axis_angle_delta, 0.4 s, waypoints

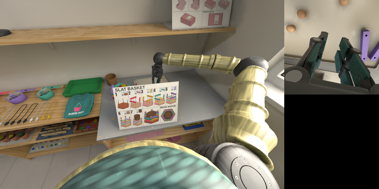R 702 -369 101, 0 1 -100, -27 -96 -1, 27. Base. Head -20 47. Camera 125 -29 656, 64 -23 -73, -34 -94 0

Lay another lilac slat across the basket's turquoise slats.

position: -3.2 -15.5 -3.5; rotation: -0.12 0.12 -0.99 2.7
base: 0.0 0.0 0.0
